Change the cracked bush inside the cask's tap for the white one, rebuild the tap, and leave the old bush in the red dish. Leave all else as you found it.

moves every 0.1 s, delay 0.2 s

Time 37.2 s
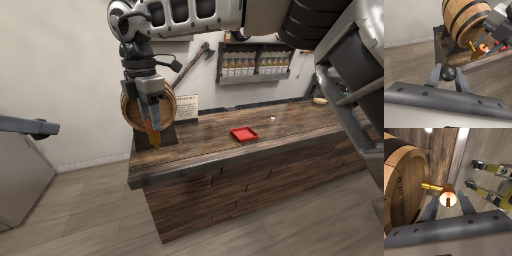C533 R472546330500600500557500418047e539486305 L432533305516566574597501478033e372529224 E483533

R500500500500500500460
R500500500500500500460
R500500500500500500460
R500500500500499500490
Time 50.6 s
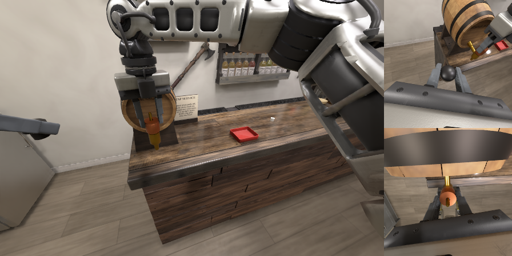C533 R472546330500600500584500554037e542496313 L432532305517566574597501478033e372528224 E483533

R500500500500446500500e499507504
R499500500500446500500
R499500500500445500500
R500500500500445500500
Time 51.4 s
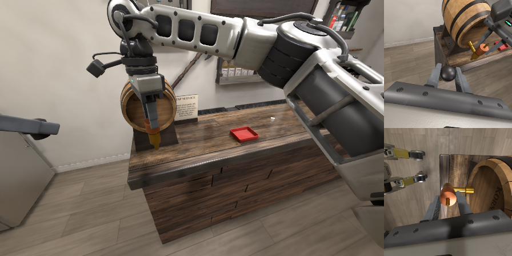C533 R472545330500600500438500579037e542504318 L432532305517566574597501478033e372528224 E483533

R500500500500445500500
R500500500500445500500
R500500500500449500510
R500500500500469500500
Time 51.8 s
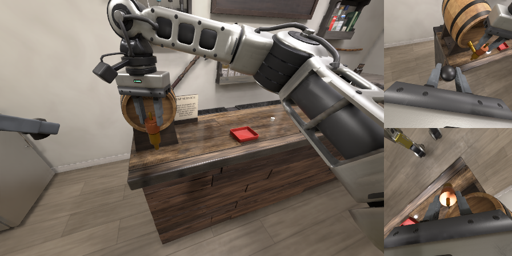C533 R472545330500600500400500497037e541508319 L432532305516566574597501478033e372528224 E483533

R500501500500489500500
hold
R500500500500504500500e501494498
R500500500500523500500e502485495
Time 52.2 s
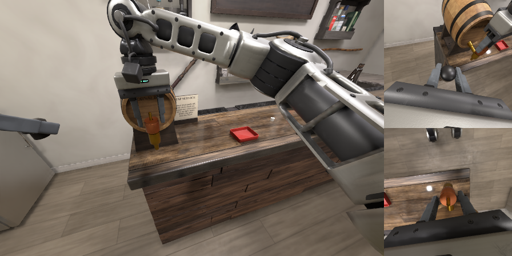C533 R472545330500600500408500460047e541509319 L432532305516566574597501478033e372528224 E483533

R500499500500544500500
R500499499500553500500
R500500500500554500500
R500500500500554500500e501489495
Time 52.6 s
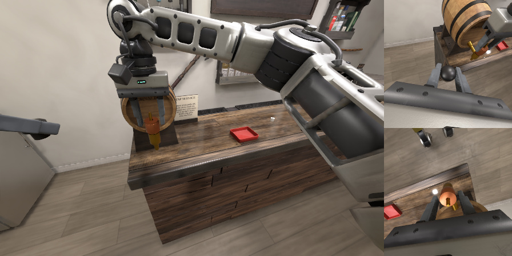C533 R472546330500600500400500493047e542505318 L432532305517566574597501478033e372528224 E483533

R500500500500555500500
R500500500500555500500
R500500500500554500500
R500500500501554500500
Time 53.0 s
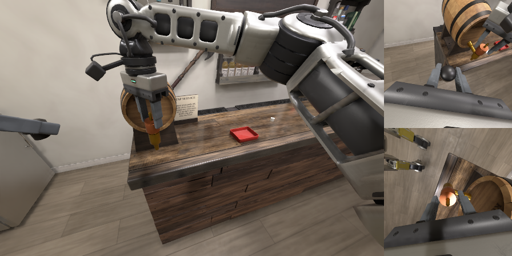C533 R472546330500600500427500569047e542501316 L432533305517566574597501478033e372529224 E483533

R500500500501555500500e500488493
R500500500500555500500
R500499500500554500500
R500500500500554500500
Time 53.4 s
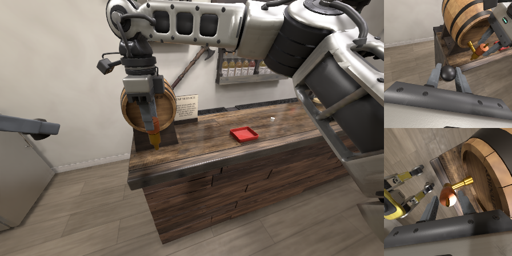C533 R472546330500600500512500599047e542496313 L432532305516566574597501478033e372528224 E483533

R500500500500555500500
R500500500500555500500
R500500500501554500500
R500500500501554500500
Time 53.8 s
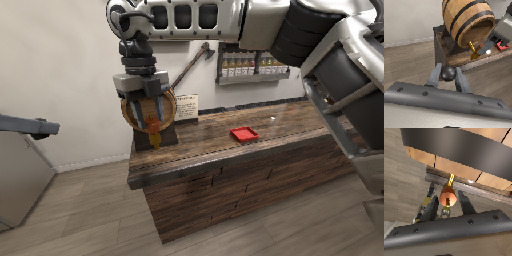C533 R472545330500600500581500558047e541492311 L432532305516566574597501478033e372528224 E483533

R500500499500554500500
R500500500500554500500
R500500500500555500500
R500500500500555500500
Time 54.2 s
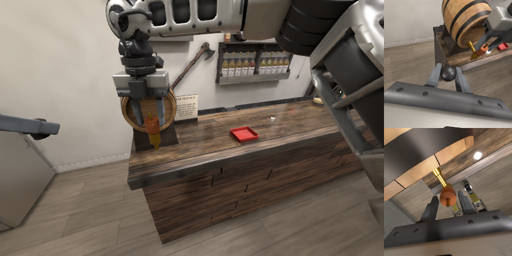C533 R472546330500600500598500480047e540488307 L432532305517566574597501478033e372528224 E483533

R500499500500550500500
R500499500500531500500
R500500500500511500500
hold
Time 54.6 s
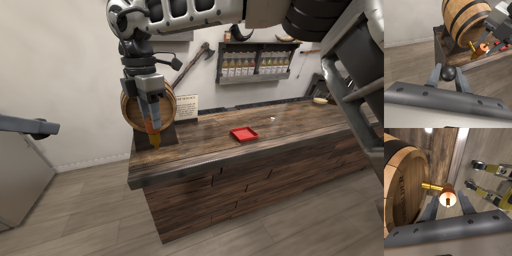C533 R472545330500600500557500418047e539485304 L432532305517566574597501478033e372528224 E483533

R500500500500500500460
R500500500500500500460
R500500500500500500464
hold
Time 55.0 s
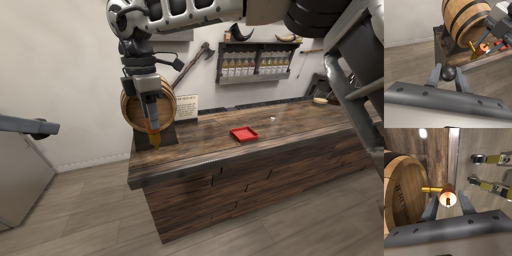C533 R472545330500600500553500415036e539484304 L432532305517566574597501478033e372528224 E483533

R500500500500496500500
R500500500500479500500e501501502
R500500500500461500500
R500500500500452500500
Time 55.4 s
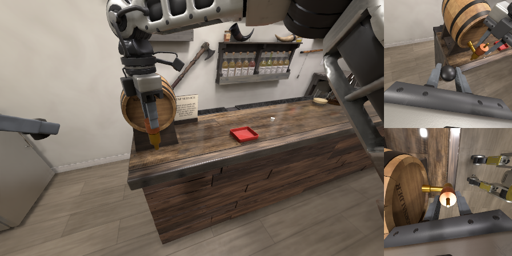C533 R472546330500600500564500423036e539485304 L432532305517566574597501478033e372528224 E483533

R500500500500451500500
R500500500500451500500
R500500500500451500500
R500500500500451500500
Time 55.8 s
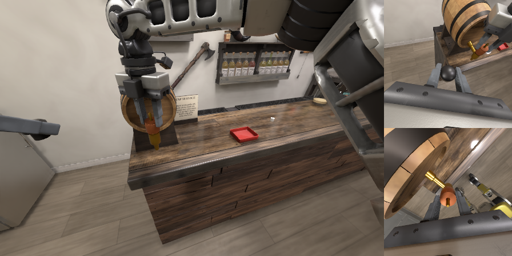C533 R472546330500600500597500477036e540488307 L432533305517566574597501478033e372529224 E483533

R500500500499451500500
R500500500499451500500e501508505
R500500500500451500500
R500500500500451500500
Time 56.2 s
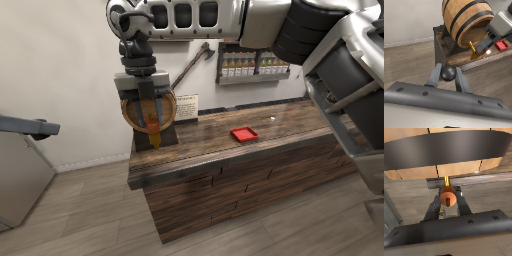C533 R472546330500600500587500549036e542493311 L432533305516566574597501478033e372529224 E483533

R500500500500451500500
R500500500500451500500
R500500500500455500500
R500498500500472500500
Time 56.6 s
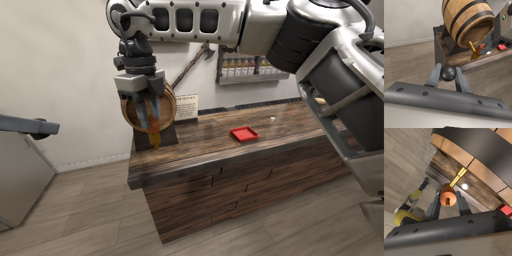C533 R472545330500600500522500598036e542498314 L432532305516566574597501478033e372528224 E483533

R500497500500490500500
hold
hold
R500499500
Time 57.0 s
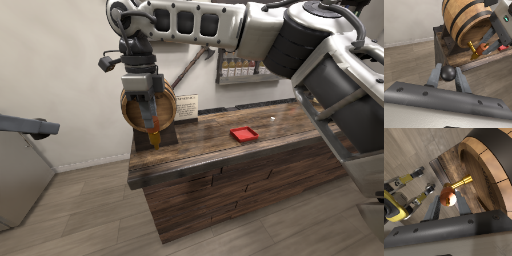C533 R472545330500600500496500600036e542499315 L432532305517566574597501478033e372528224 E483533

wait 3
R500492500
R500484500
R500479499
R500476499
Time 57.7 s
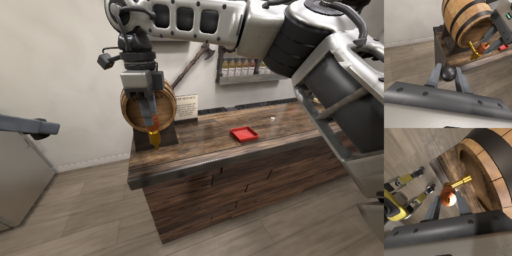C533 R472541330500600500497500600036e542498314 L432532305516566574597501478033e372528224 E483533

R500475500
R501477500
R507481501500503500500
R515485503500506500500
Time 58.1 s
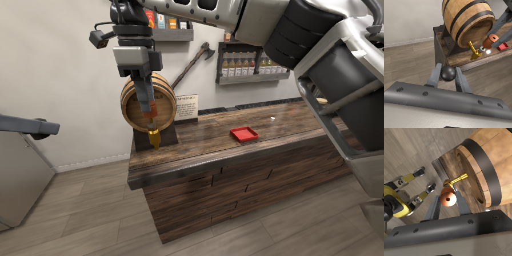C533 R472532330500600500497500600036e540495312 L432532305516566574597501478033e372528224 E483533

R526491505500511500500e523493498
R535498507500515500500e532495500
R538502508500517500500e536499501
R537505509499517500500e534501501
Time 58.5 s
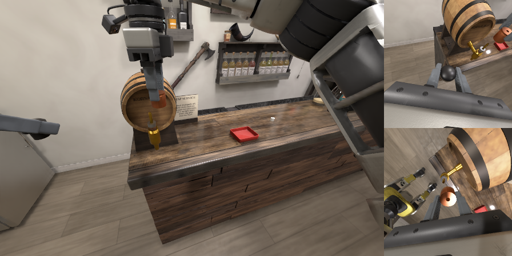C533 R481527332500600501509499600036e545492311 L432532305517566574597501478033e372528224 E483533

R532511511499517500500
R526517513500518499500
R521523515500518499500
R516528516500517500500
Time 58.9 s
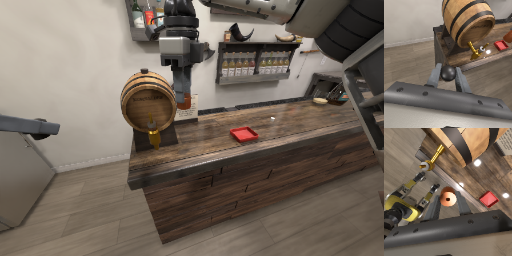C533 R497532337500600500538500592036e562493312 L432532305517566574597501478033e372529224 E483533

R512533518500517500500
R509536519500518500500
R507537518501518500500
R506538517501518500500
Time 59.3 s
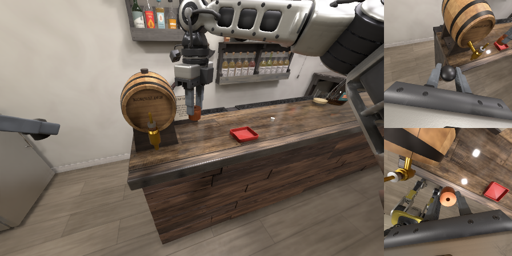C533 R502544344500600500559500581036e567498313 L432533305516566574597501478033e372529224 E483533

R506539514500517500500e502512505
R506539511500517500500
R505539507500517500500
R505538504500516500500
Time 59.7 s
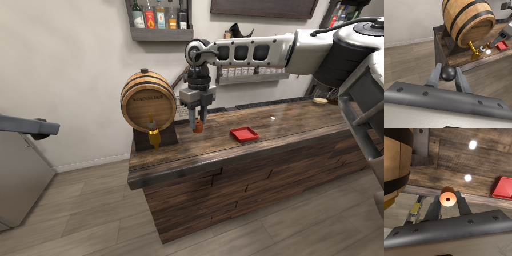C533 R505563351500600500580500559036e569505317 L432532305516566574597501478033e372528224 E483533

R504530502500513500500
R502522501500509500500
R501516500501505500500
R501512500
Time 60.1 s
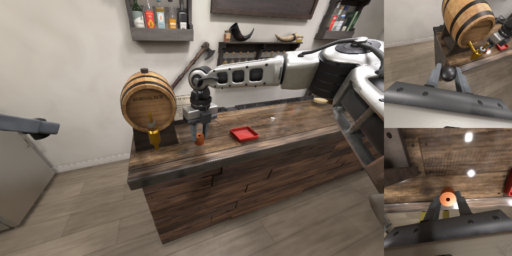C533 R507576352500600500590500543036e569510318 L432532305516566574597501478033e372528224 E483533

R500508500
R500505500
R500502500
hold
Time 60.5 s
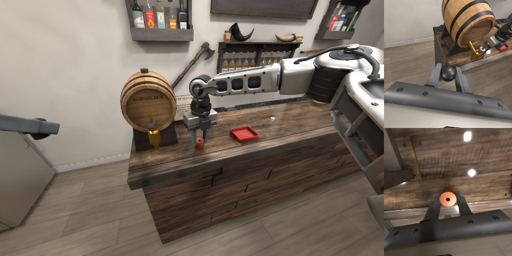C533 R507581352500600500591500541036e570512319 L432532305517566574597501478033e372528224 E483533

hold
R500500500499500500518
hold
R500500500500500500500
hold
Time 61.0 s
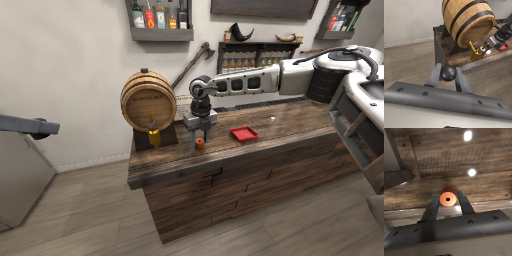C533 R507582352500600500591500541054e570512319 L432532305517566574597501478033e372528224 E483533

R500496500
R500488500
R500476498501500501500
R499464495503499502500
R499459489506497504500e515479487
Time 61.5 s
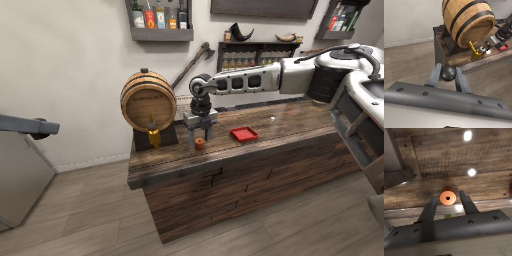C533 R507578352500600500591500541054e570510318 L432532305517566574597501478033e372528224 E483533

R499461482510495507500
R499464478513494509500
R498465477514493509500
R496466477513493509500
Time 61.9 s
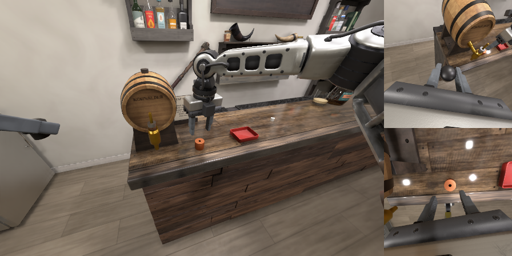C533 R507561346491599512589502546054e580502312 L432532305517566574597501478033e372528224 E483533

R494468477513493509500
R489472479513493509486
R484475481513494509500
R477479483513494509500e501490492
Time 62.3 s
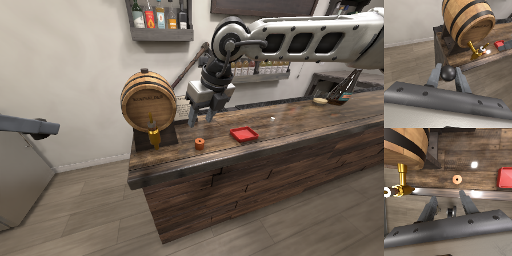C533 R505548337478593528584504554054e588500306 L432532305517566574597501478033e372528224 E483533

R470483484513493509500e494488496
R465487486513493509500e487488501
R460491489513493510500e480488504
R461496492511494509500
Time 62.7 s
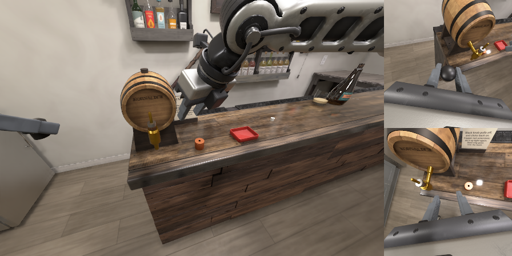C533 R495538329462582543578503563040e588495303 L432532305516566574597501478033e372528224 E483533

R466501496509495506500
R473508503506497504500
R480515509
R485516511501499501500
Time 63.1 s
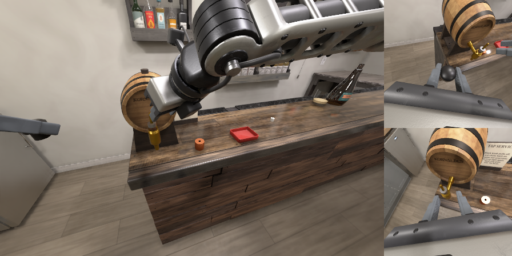C533 R479537326449568552571500570040e579491305 L432533305516566574597501478033e372529224 E483533

R490513510
R494509508
R496506504
R498504502
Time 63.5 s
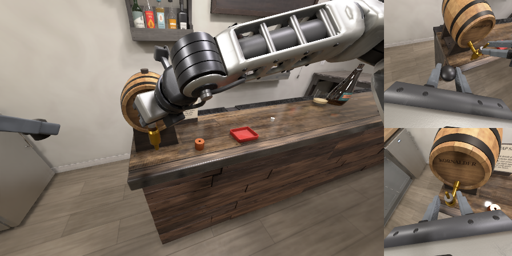C533 R472543330447566553570499571040e572494310 L432533305516566574597501478033e372529224 E483533

hold
hold
hold
hold
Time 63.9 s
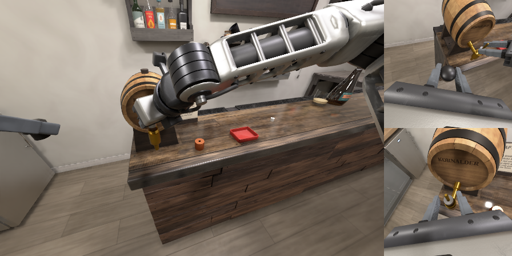C533 R471545331446566553570500571040e570495311 L432533305517566574597501478033e372529224 E483533

hold
R500499500
R500499500500501501460
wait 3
R500499500
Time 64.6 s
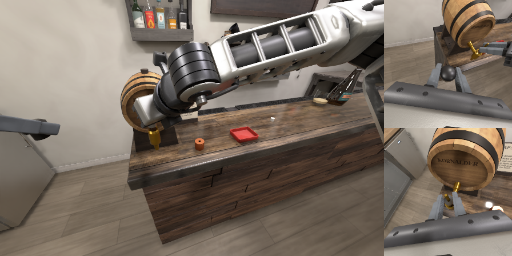C533 R471544331446565554571500571022e571495311 L432533305516566574597501478033e372529224 E483533

R500492500e501494495
R500484500
R500479499
R501477500
R504477501
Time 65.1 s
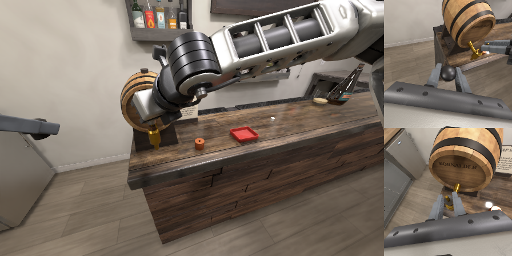C533 R471541331446565554571500571022e571493309 L432532305516566574597501478033e372528224 E483533

R509479502500501500500
R522486504500504500500
R536495508500506500500e530504489
R547502511500508500500e537509487
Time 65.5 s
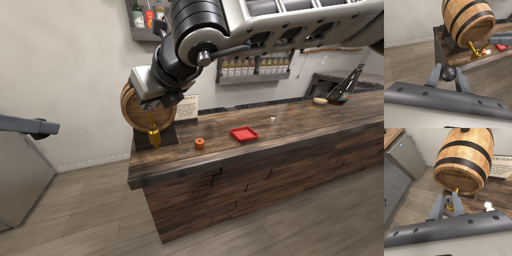C533 R474530332447565554572500570022e577491306 L432532305517565574597501478033e372528224 E483533

R551507514500509499500e539516488
R548516517500510499500e535520490
R543525521500510500500e529523493
R536532524500510500500
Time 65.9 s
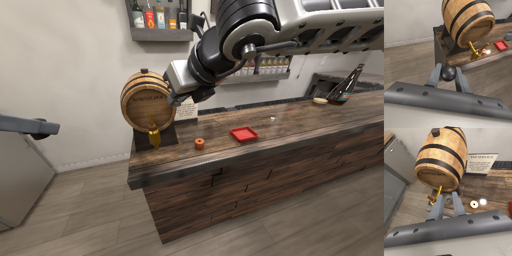C533 R492531336453565560579500562022e589495302 L432532305517565574597501478033e372529224 E483533

R531537525499510500500
R528539525500510500500
R526540525500509499500
R525541523500509499500e507519502
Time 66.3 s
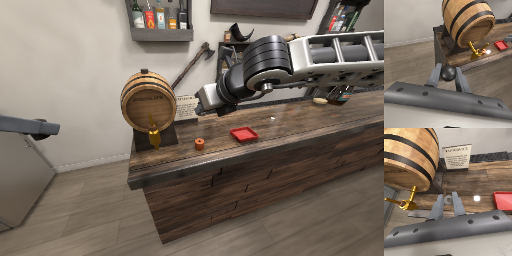C533 R510547348464566566588501548022e601509300 L432533305517566574597501478033e372529224 E483533

R523543520500509500500e503518503
R518546515500509500500e501516506
R513546509500509500500e496516510
R508538504501507500500e494515510
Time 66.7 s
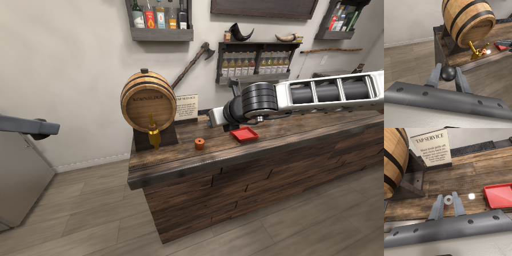C533 R519563356472566570593500537022e603515301 L432532305516566574597501478033e372528224 E483533

R504529502501505500500e494515509
R502520500e496514506
R501514500e499511503
R501509500e500507501
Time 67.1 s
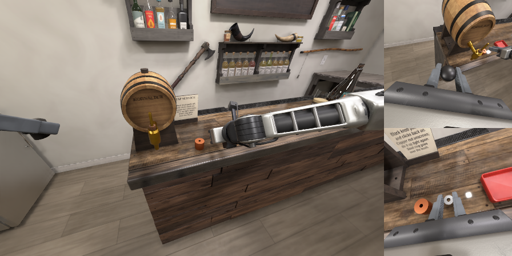C533 R523580359480565573596500526022e601521305 L432532305516566574597501478033e372528224 E483533

R500506500
hold
R500501500499500500500
hold
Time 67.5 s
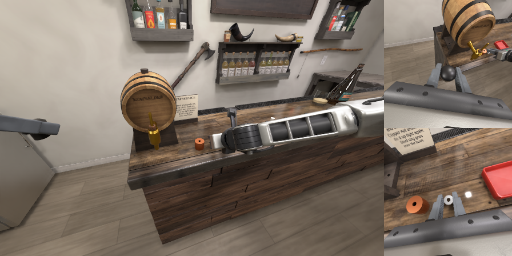C533 R523584359480565573597500526022e601525306 L432532305516566574597501478033e372528224 E483533

hold
R500501500500500500517
hold
hold
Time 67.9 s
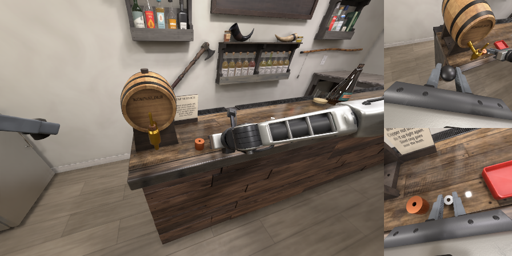C533 R523584359480566573597500526022e601525306 L432532305516566574597501478033e372528224 E483533

hold
R500498500
R500491498
R500481496
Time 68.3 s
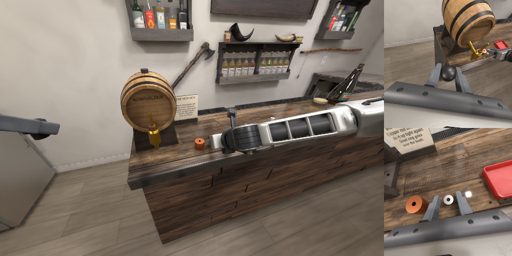C533 R523584359480566573597500526039e601525306 L432532305517566574597501478033e372528224 E483533

R499469492500499500500
R496459487500498500500
R489456481500494500500e503480491
R481458475500490500500
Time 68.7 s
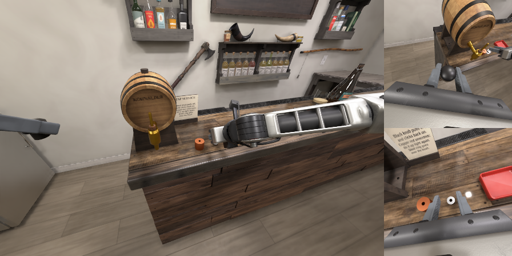C533 R523572355479565573596500527039e604521303 L432532305517566574597501478033e372528224 E483533

R476460472500489500500
R475462471500489500500
R472463472500488500500
R469465472500487500495
